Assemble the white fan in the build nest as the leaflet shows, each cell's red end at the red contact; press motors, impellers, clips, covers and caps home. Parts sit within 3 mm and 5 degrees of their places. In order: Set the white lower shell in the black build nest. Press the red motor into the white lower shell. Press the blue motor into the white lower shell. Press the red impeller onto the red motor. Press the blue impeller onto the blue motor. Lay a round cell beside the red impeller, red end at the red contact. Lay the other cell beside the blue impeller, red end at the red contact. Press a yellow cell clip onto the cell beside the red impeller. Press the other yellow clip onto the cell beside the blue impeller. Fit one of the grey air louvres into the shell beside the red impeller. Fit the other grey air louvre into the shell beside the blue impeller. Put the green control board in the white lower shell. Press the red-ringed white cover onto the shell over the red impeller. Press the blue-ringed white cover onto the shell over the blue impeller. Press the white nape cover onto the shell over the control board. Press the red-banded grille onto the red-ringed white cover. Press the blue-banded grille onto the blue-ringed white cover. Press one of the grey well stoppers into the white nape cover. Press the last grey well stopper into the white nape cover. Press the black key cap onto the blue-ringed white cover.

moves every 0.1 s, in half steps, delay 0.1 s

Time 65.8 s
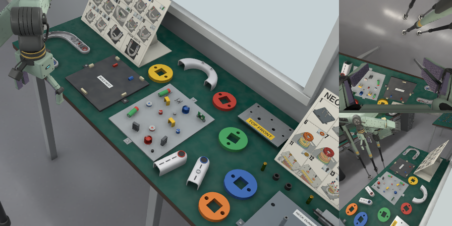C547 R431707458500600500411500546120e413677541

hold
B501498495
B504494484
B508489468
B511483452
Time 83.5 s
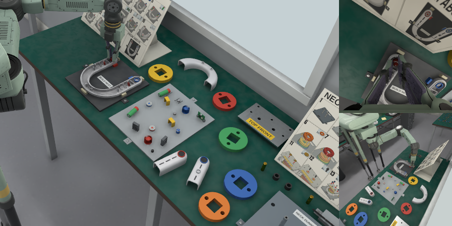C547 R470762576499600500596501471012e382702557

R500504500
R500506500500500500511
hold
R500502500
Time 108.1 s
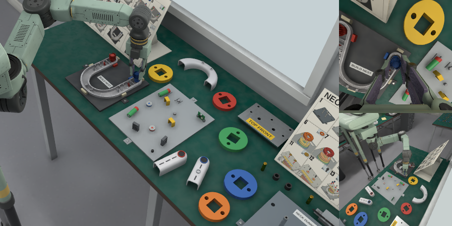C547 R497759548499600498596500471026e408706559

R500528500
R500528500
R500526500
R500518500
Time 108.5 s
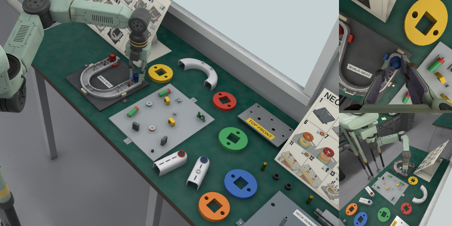C547 R497760548500600499596500471026e408707559

R500508500
R500500500
R500494500
R500492500
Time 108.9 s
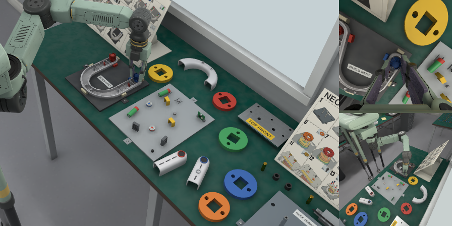C547 R497760548499600498596500471026e408707559

hold
hold
hold
R500502500
R500506500500500500510
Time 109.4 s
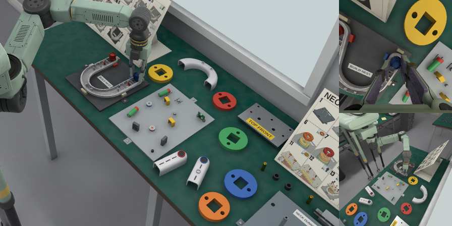C547 R497760548500600498596500471026e408706559

R500506500
hold
hold
hold
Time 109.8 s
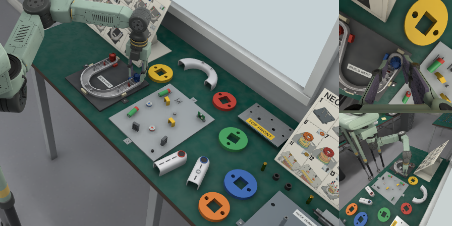C547 R497760548500600498596500471036e407707559

hold
R503472499e505490498
R511448493502506501494e519482494
R553456477502534501500
R599480458502562501492
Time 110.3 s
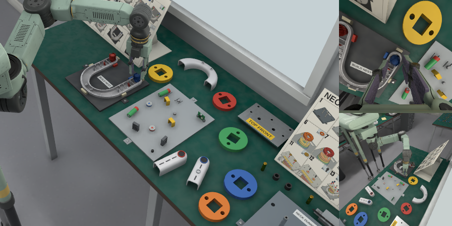C547 R498755547500600499595500470035e409705559

R623500443503578499500
R619512444501576496500
R578538463501550498500
R536560483501522498500
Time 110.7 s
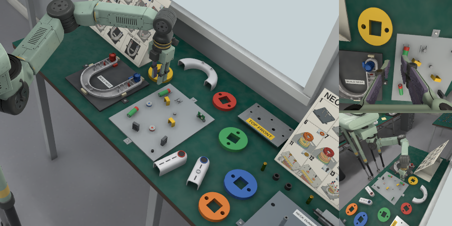C547 R520753537499600500569500428027e432705553

R509550499501506498500
R502524501
hold
hold
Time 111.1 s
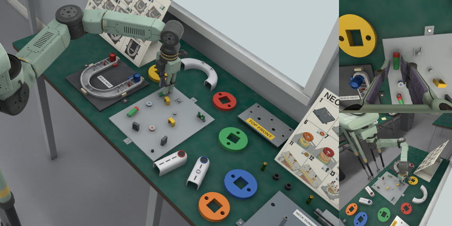C547 R525762535500600500562500421027e436710552

hold
R499504497500502500500
R500508494
R500514496
R501518498
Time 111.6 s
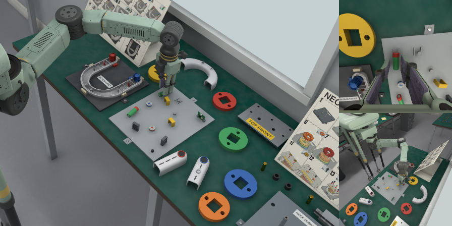C547 R525763535500600500561500421027e436710552

R500518500500498500500
R500514500500498500482
R500508500500500500500
R500502500500502500500
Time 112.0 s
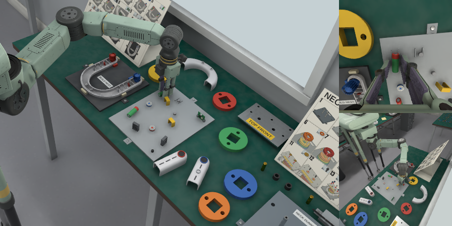C547 R525766534500600500562500421027e436712552

hold
hold
hold
hold
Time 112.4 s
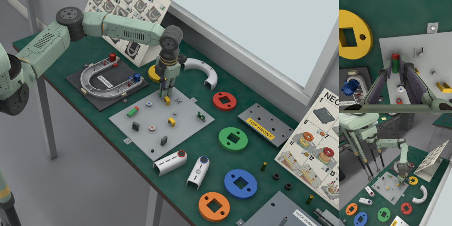C547 R525767534500600500561500421017e436712552

R497474501
R487448506
R456434520500498500500
R423436536500496500500
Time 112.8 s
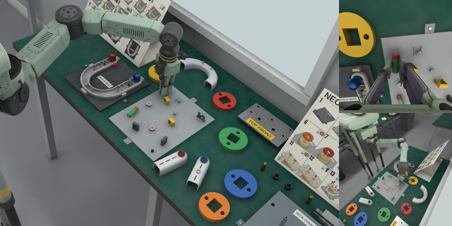C547 R524762535500600500561500421017e435709552

R397454549500496500500
R383478553499496502500e385500530
R377494557499494502500
R377500555497494501500
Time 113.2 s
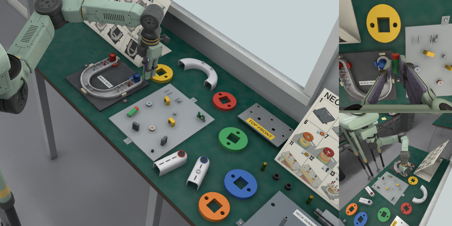C547 R504752544501600501563500422017e416705558

R377500557499494502500
R377502557499494502500e371484491
R380508554e379480481
R385514551499496502500
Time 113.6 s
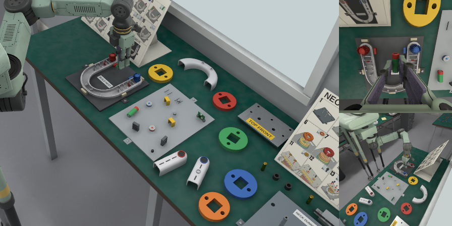C547 R478752556501600500566500425016e389705559

R410528541499496502500
R438538528
R470532512
R492514504
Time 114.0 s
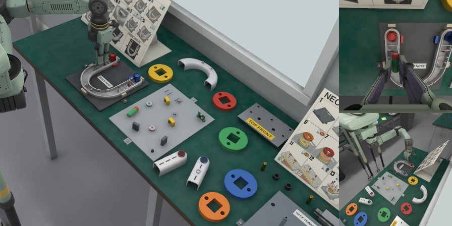C547 R459757564500600500568500427016e370707555

hold
hold
R500500500
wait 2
R500500500497500501500
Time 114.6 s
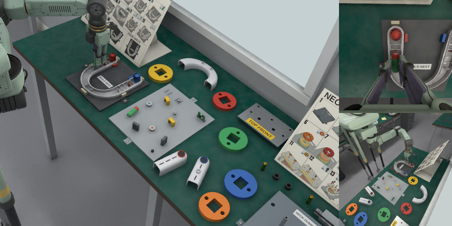C547 R458759565500600500568500427016e369708555

R500502500496500505500
R500508500
R500516500
R500520500
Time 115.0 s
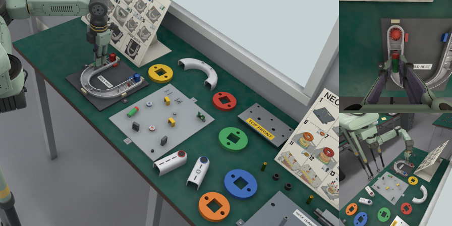C547 R458760565498600498568500427016e370708555

R500518500
R500510500
hold
hold
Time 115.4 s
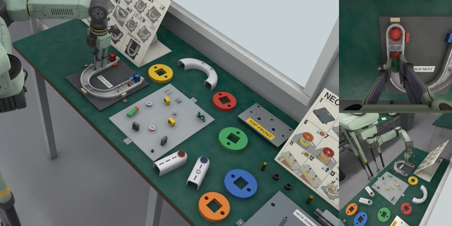C547 R458763565498600498568500427016e370710556

R500500500500500500510
hold
hold
hold
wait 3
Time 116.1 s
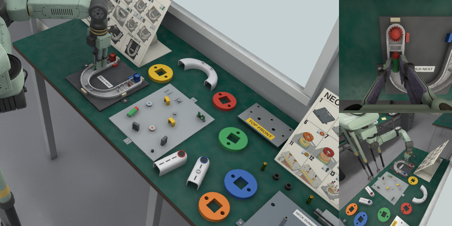C547 R458763565498600498568500427019e370710556

hold
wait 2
R509482486500498500500
R523466466500496500500
R544468433500494500500
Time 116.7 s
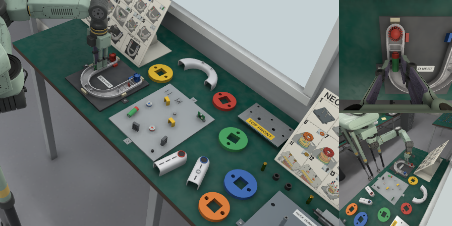C547 R458763564498600498568500427026e370709556

R563482404501490498500
R574492387501488498500
R575498383501486498500
R575500383501484498500e597482508
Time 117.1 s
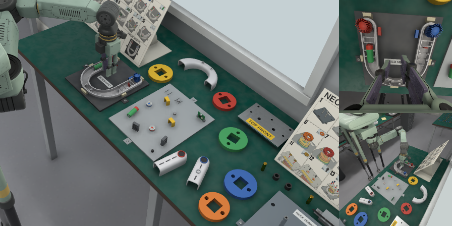C547 R470757546499600499573500432026e382703558

R574502385501484498500
R576502381501486498500
R571506390501488498500
R560518407499490497500
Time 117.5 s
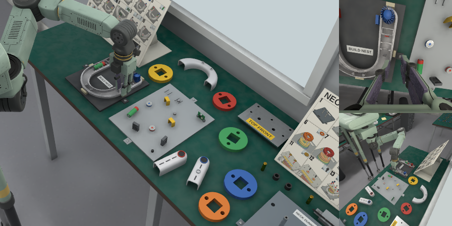C547 R486757521499600500580501440026e404699558

R543528435
R523522468498496499500
R508512490
hold
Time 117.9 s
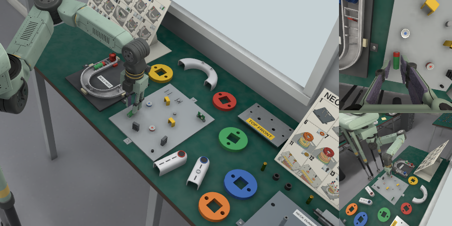C547 R495761507500600500583500444026e420698555

hold
hold
R500510500500502500500
R501520498
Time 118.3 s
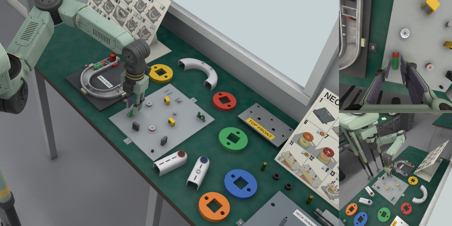C547 R496762506500600500583500445026e420698555

R499522497500502500500
R500516500500502500483
R500508500
R500504500501502498500
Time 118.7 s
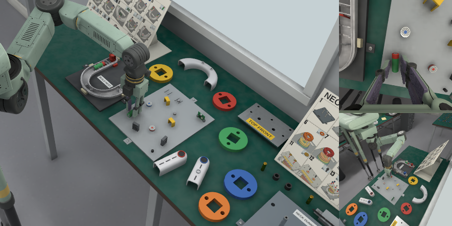C547 R496766506500600500582500443025e420700556

hold
hold
hold
hold
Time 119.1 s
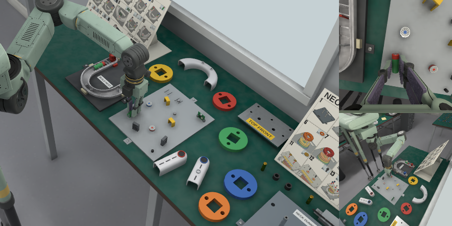C547 R496766506501600500582500443017e420700556

R499478504500502500500
R494456515500506500500e487490500
R483448547500512500500
R470456583499516502500
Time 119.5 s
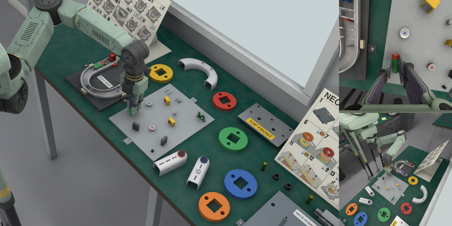C547 R495762507501600500581500441017e419699556

R463474606499520502500
R460492609500520500500
R466508592502516501500
R475516568502512501500
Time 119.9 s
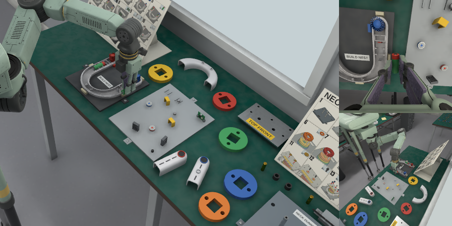C547 R488756527500600499572499431017e403700558

R488514538
R496510511
R500504500
hold
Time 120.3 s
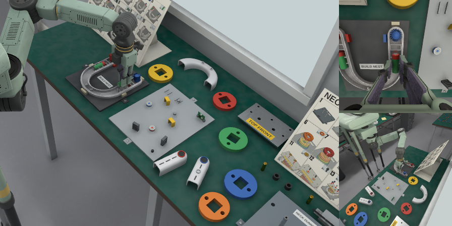C547 R485759536500600500568500427017e397703559

hold
R500502500499500502500
R500508500497500503500
R500514500497500503500
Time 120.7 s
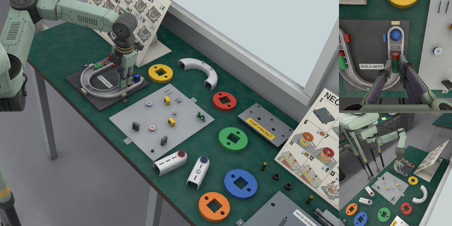C547 R485759536500600500568500427017e397703559

R501516498
R501518498
R500518500
hold
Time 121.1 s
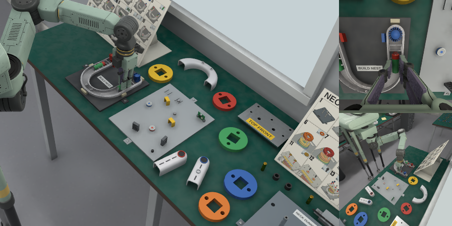C547 R485762536498600498568500427017e398704559

R500502500
hold
hold
R500502500500500500510
hold
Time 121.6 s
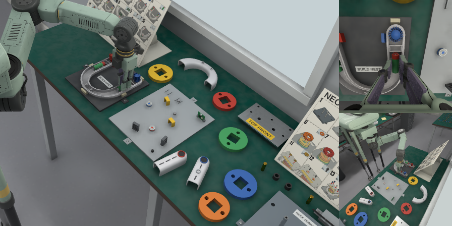C547 R485763536499600498568500427017e398705560

hold
hold
hold
hold
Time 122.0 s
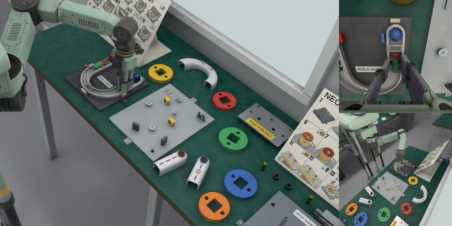C547 R485763536499600499568500427027e398705559

hold
R510484497500502500500
R524468492500506500503
R556466480500514500500
R587476472500522500507e595496490
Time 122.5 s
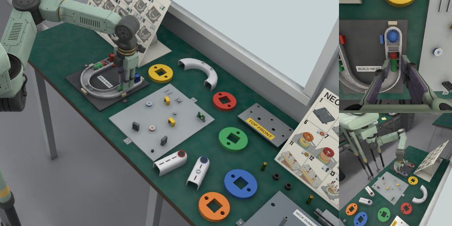C547 R487760535499600498567500426028e400703559

R607486465501530498500e613504484
R614494463503532499500
R611502464503530497500
R609506465501528496500
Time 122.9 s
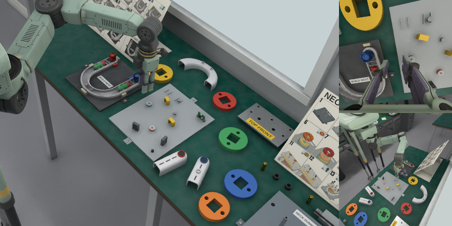C547 R505757530498600499554500416035e422703556

R589514471501522496500
R563520480501514498500
R533516491501508498500
R511510500
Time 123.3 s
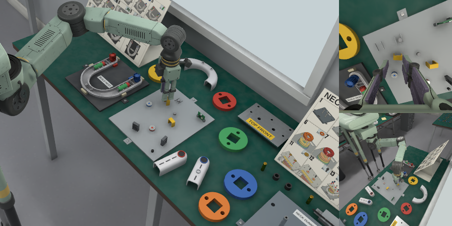C547 R526759523499600500537500407035e440705549

hold
hold
hold
R500510500
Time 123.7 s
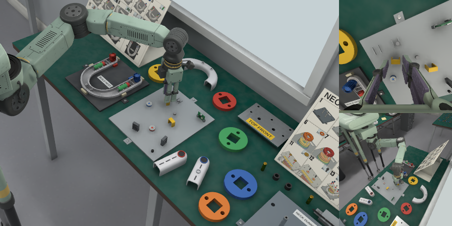C547 R527760523500600500536500407035e441705549

R500520500500498500500
R500522500
R500516500500498500480
R501506498501500498500
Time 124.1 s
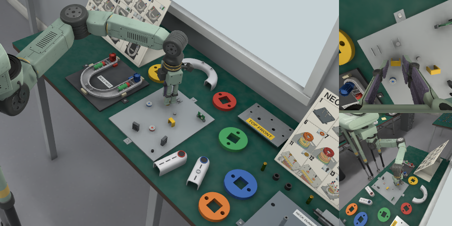C547 R527763523500600500537500407035e441707549

R500502500501502498500
R500500500500502500500
hold
hold
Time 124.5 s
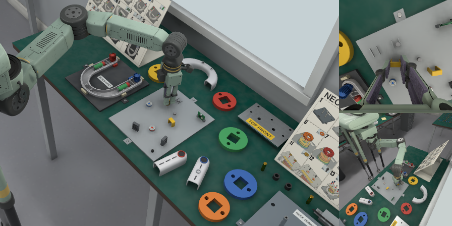C547 R527764523500600500536500407025e441707549

hold
hold
R497476501
R492452505500498500500
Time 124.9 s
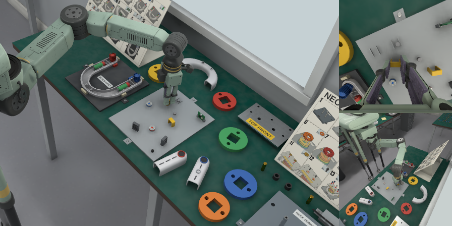C547 R527764522500600500536500407025e441707549

R466432522500492500500
R437432539500488500500
R412450553498486499500
R396474562499484502500
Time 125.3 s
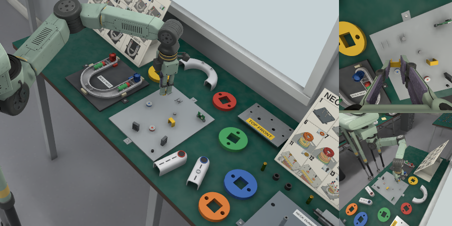C547 R521752527501600501540500408025e434701551

R392492567499482502500e391500530
R392498567499482502500e388508525
R392502567499482502500
R392502567499482502500
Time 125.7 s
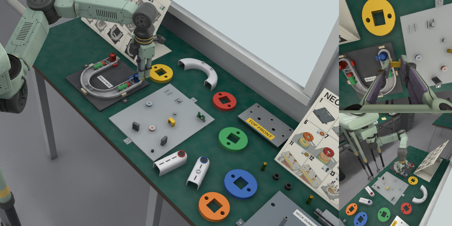C547 R499749540501600500551500414025e410700558

R390502566499482502500
R388502567499484502500
R393508565499484502500
R401516561499486502500
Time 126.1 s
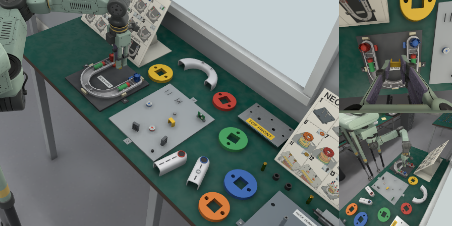C547 R476749554501600500562500421025e386701558

R423528546499490502500
R448538532500492500500
R475532516
R492516505
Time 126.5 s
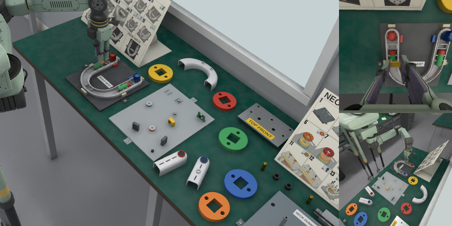C547 R459754564501600500568499427025e370706555

hold
hold
hold
R502506501
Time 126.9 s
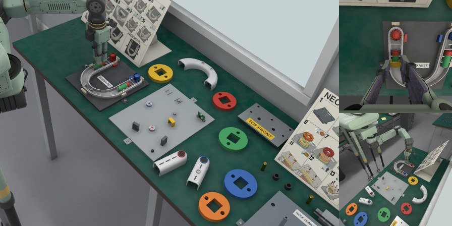C547 R458756565501600500569500427025e368706555

R502514501
R500522500
R498524499
R498524499
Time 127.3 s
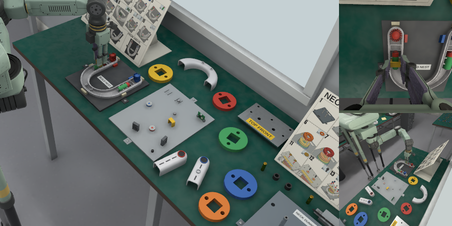C547 R458759565500600500569500427025e368708555

R500522500
R502524501e501518503
R501526498
R500530500
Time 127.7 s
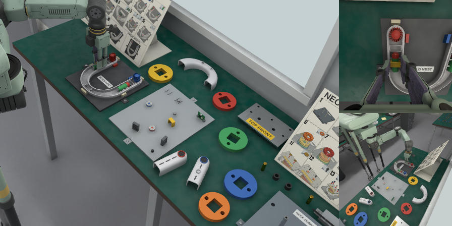C547 R458762565501600500569500427025e368710555

R502526501
R502518501499500502500
R502506501
R500500500
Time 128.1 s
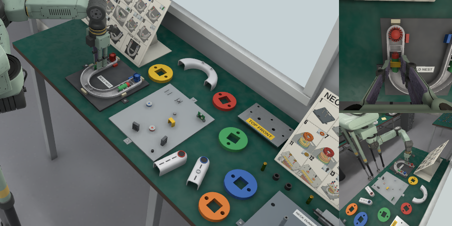C547 R458763565500600501568501427025e369710555

R500494500
R500492500
hold
hold
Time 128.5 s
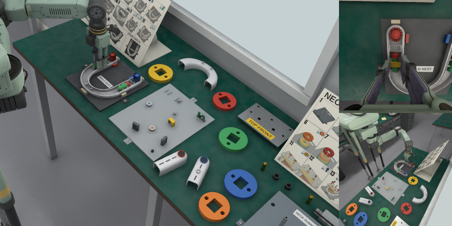C547 R458762565500600500568500427025e369710555

hold
hold
R500502500
R500506500500500500510
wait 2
